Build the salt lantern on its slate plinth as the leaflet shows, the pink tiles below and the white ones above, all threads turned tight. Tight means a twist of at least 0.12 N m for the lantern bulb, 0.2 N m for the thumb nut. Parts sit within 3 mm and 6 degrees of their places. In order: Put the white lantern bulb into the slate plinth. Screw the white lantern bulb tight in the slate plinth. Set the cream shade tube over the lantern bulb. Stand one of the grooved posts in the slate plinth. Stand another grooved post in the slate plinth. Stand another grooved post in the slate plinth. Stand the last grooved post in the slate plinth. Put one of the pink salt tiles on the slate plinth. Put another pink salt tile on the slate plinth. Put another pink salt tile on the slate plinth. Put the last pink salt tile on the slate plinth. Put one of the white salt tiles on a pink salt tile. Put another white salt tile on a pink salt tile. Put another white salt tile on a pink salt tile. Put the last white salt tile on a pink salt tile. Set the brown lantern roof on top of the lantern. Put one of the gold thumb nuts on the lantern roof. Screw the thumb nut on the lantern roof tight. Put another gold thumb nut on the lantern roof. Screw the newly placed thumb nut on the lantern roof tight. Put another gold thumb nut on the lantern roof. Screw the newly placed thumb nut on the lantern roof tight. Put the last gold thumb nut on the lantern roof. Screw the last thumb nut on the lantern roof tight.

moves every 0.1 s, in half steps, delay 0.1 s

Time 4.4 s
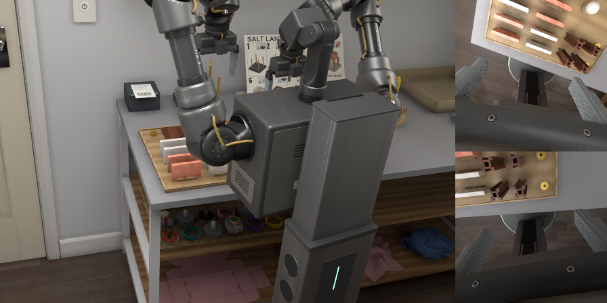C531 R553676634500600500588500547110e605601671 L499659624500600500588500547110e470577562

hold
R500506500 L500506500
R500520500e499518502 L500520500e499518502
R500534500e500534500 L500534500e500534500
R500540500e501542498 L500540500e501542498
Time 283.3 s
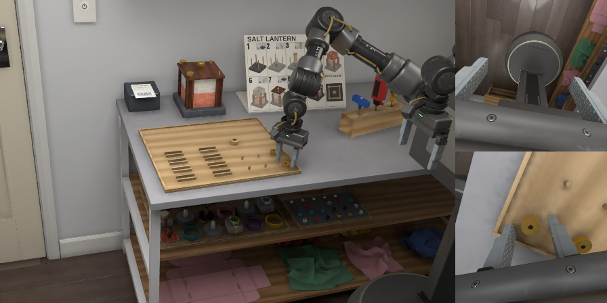C531 R563738638501600500412501548044e585635686 L629668549500600500466500594110e687587512

hold
R500500500
R500500500500500500469
hold
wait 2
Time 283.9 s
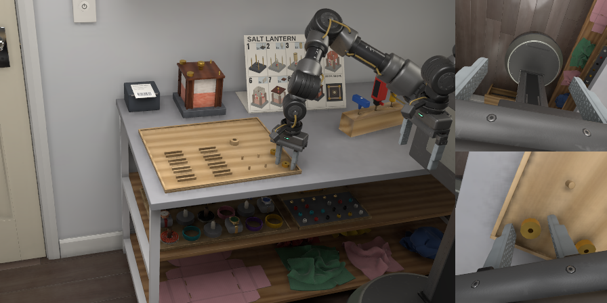C531 R563739638500600500412500548044e584636686 L629668549500600500466500594110e687587512

hold
hold
hold
hold
hold
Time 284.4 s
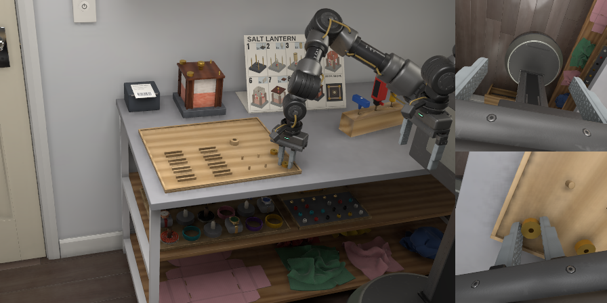C531 R563739638500600500412500548024e584636686 L629668549500600500466500594110e687587512

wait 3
R500478500500498500500e505492506
R499450502500496500500e514476511
R495420516500484500500
R492402537502466501500
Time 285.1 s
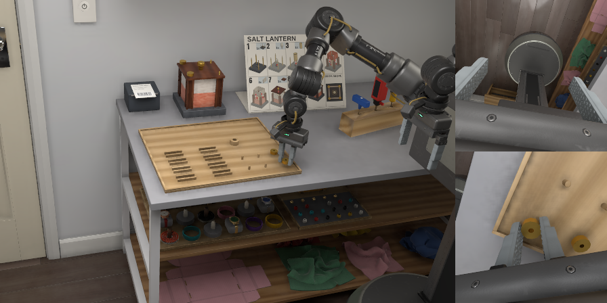C531 R562735638500600500412500547024e585634687 L629668549500600500466500594110e687586512

R485408562502442501500
R478430584501420498500
R473452598501408498500
R472464605500402500500e538488555
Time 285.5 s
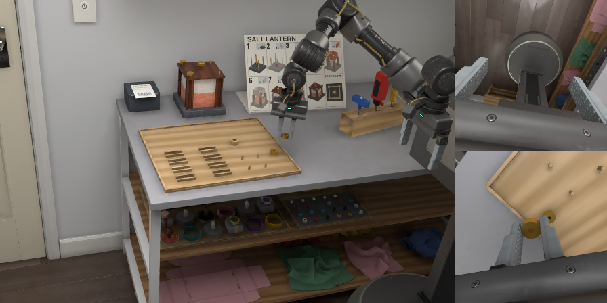C531 R560716650500600500400500508024e595623697 L630668549500600500466500594110e687587512

R473470603502400501500
R472470605502400501500
R472468602502400501500
R472470602502400501500
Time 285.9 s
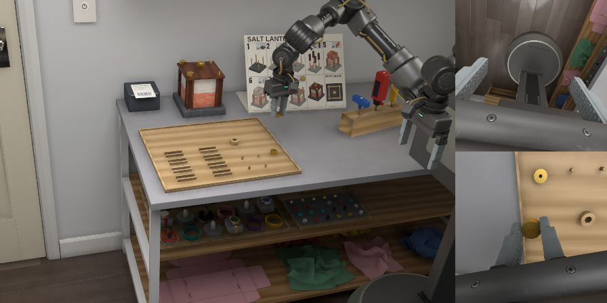C531 R554709673500600500420500440024e603620707 L629668549500600500466500594110e687587512

R472470605502400501500
R472470605502402501500
R472468605502400501500
R470470604502400501500
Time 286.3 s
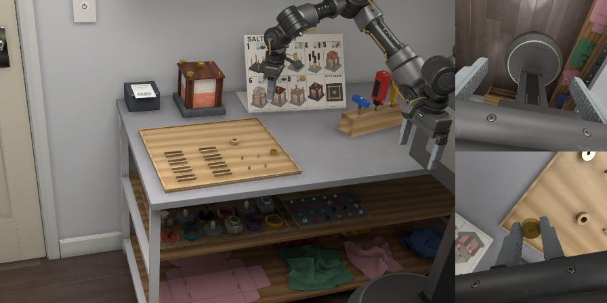C531 R548703695500600499481499402024e609617710 L629668549500600500466500594110e687587512

R472470602502400501500
R472470602502400501500
R470468604502400501500
R472470602502402501500
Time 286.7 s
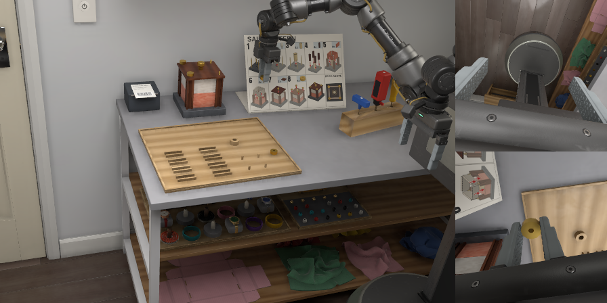C531 R542696717500600499553499415024e608614705 L629668549500600500466500594110e687587512

R475472594502408501500
R478478581502420501500
R485488559502444501500
R491498534502468501500
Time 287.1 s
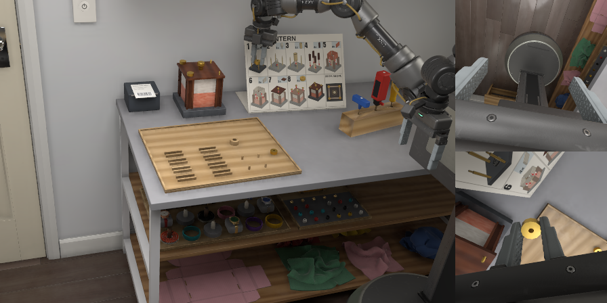C531 R537690737500600499594500466024e601619702 L629668549500600500466500594110e687587512

R497500513500486500500
hold
hold
hold
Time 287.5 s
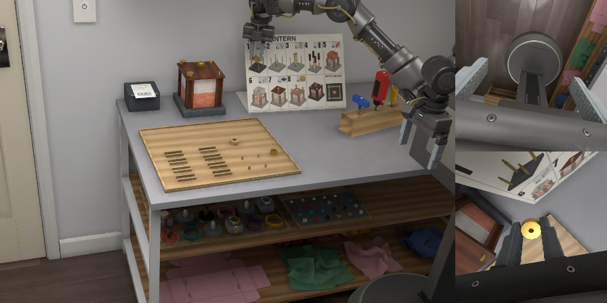C531 R536690742500600500598500480024e600622703 L629668549500600500466500594110e687587512

R500500500 B501500500
B509500500
B523500500
B537500500
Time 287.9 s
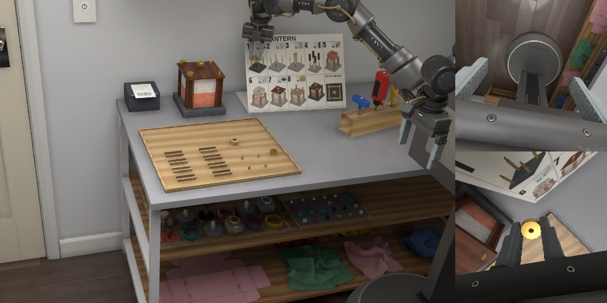C531 R534689741499600499598500480024e599622702 L628668548500600500466500594110e685587511

B547500500
B553500499
B552500499
B545500499
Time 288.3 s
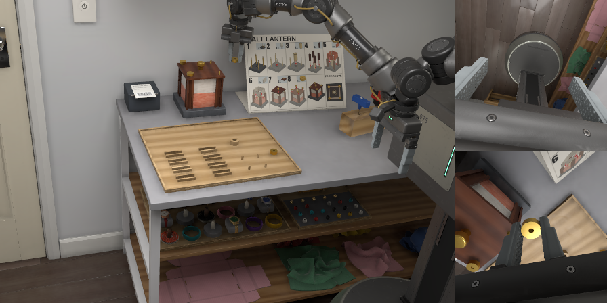C531 R514690734500600500598500480024e581622696 L607668541500600500466500594110e667587505

B532500500
B516500500
hold
hold
